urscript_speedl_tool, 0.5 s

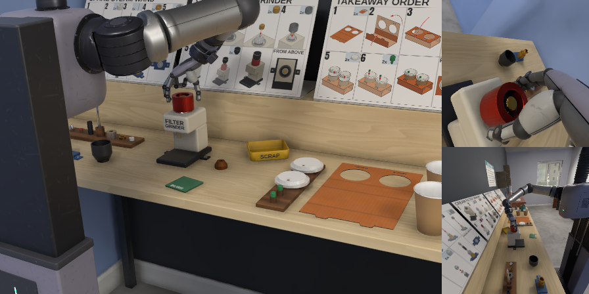R -125 430 1561, 0 100 0, -100 0 8, 69, tips 13 -1 104, 20 80 105, 5 81 105, -8 34 55. Base. Camera 603, -2 35 94, 100 5 0

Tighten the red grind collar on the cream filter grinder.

speedl(in_tool([-0.002, 0.001, 0.000, 0.00, -0.02, -2.08]), a=5)
rq_move(36)
set_thumb([0.000, 0.000, 0.000])
set_index([0.000, 0.000, 0.000])
set_middle([0.000, 0.000, 0.000])
set_ring([0.000, 0.000, 0.000])
set_base([0.000, 0.000, 0.000])
